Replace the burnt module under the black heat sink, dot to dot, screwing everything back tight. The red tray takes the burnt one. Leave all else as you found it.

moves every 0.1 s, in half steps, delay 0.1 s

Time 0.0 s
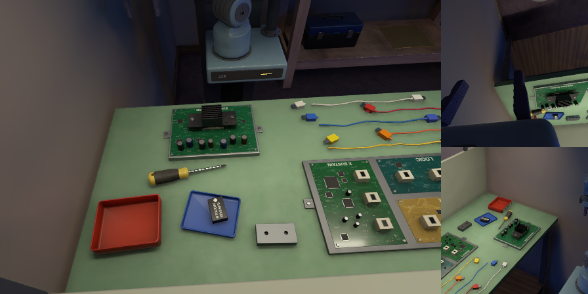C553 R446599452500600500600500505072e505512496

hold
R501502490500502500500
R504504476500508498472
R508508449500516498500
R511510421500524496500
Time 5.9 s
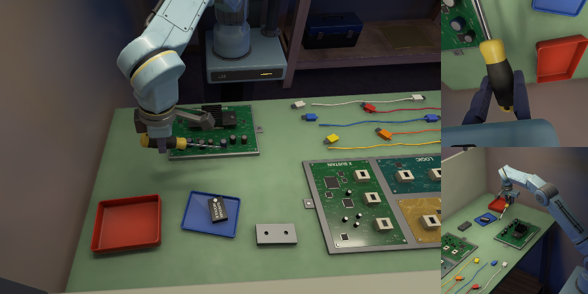C553 R463611334484599497516499401030e495556414

R538442569500514548500e594428562
R545448574500514550500
R549454574500512550500
R554460572500512550500
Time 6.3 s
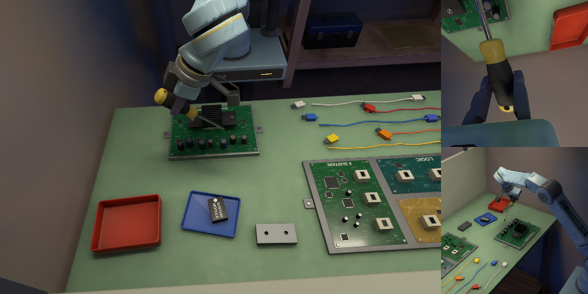C553 R471597348449586500506503400030e514541427

R558464571500514550500
R562470567502514550500
R564476565502514550500
R561488555500512546500
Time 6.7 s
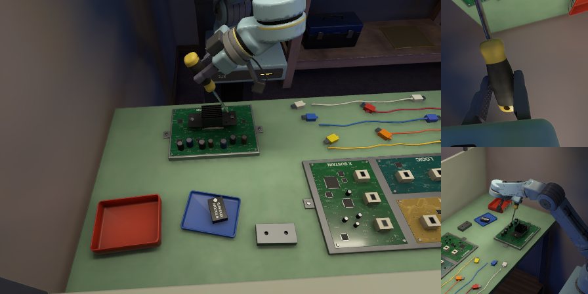C553 R484589363422562506496504400030e533535439

R556504541500512542500
R544524524501510534500
R533534509500508526500
R522530502502504518500
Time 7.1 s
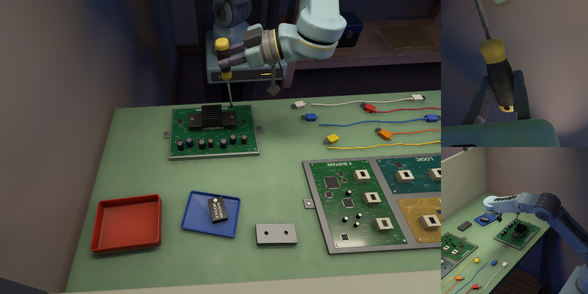C553 R495589372407536513487501401030e548540442

R514522501501502512500
R506510501
R502504500
hold
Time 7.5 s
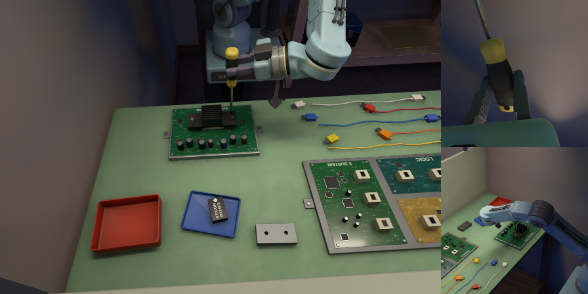C553 R499594372405526515484500401030e553545439

hold
R502502500
R502504500
R500508500
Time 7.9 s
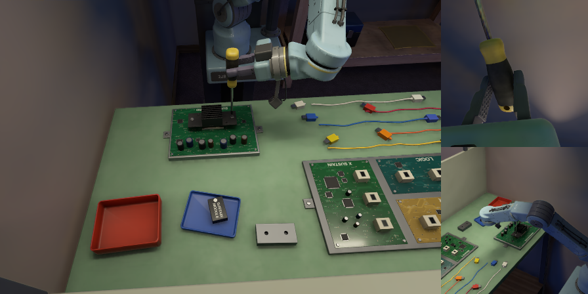C553 R499594372405526515485500401030e553545439

R500510500
R500510500498502500500
R500510500
R500508500500498498500
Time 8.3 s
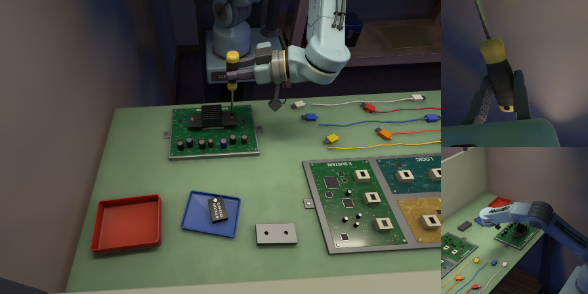C553 R499596372405526515484499401030e554546438

R500510498500494500500
R502510498500486500500
R504512498500476500500
R504512498500464500500
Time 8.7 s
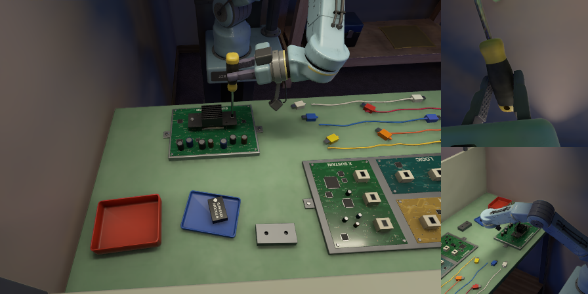C553 R499597372404526508491500400031e554545440

R506512495500458498500
R506512495500456498500
R508512495502454498500
R508512497502454498500
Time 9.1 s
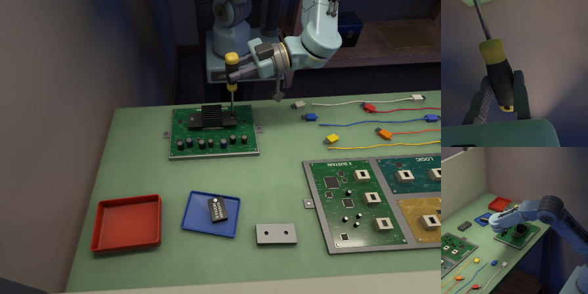C553 R500597371406525478522499403031e551537448

R508512497502456496500
R508512499502454496500
R510512499502454496500
R510512499504454496500
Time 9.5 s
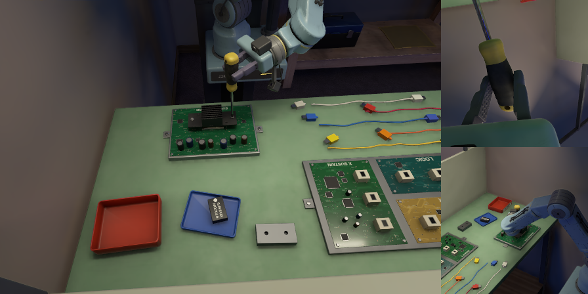C553 R502597371418525448554499416030e546530457

R510512499504456498500
R508512501504458496500
R506512503504462496500
R506512503506470497500
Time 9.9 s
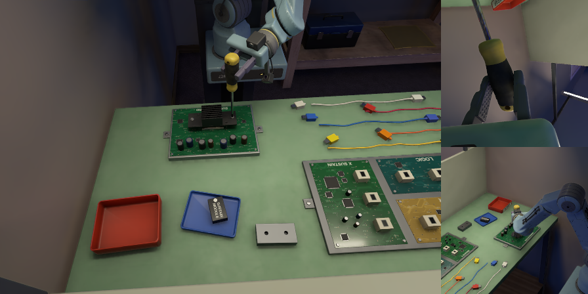C553 R503597371439525425577499437030e539524464

R506512501506480497500
R504512502506490497500
hold
hold
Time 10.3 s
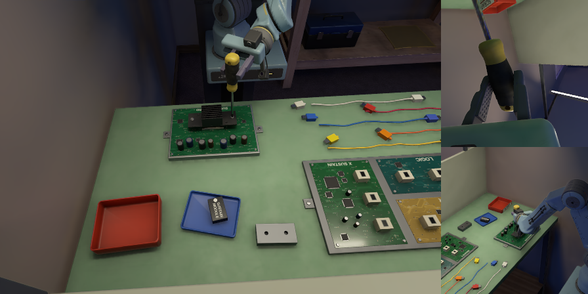C553 R504597371449525418585499447030e533521466

R500512500504502498500
R500510498504504498500
R498504498504508498500
R496498498504512498500
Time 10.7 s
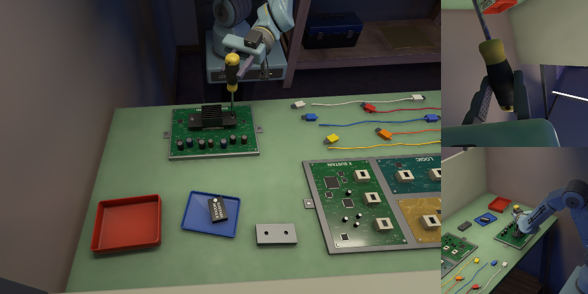C553 R504597371447526419583500445030e534521466

R496482500502512498500
R494466503502512500500
R486454503500518500500
R478454498498528502500
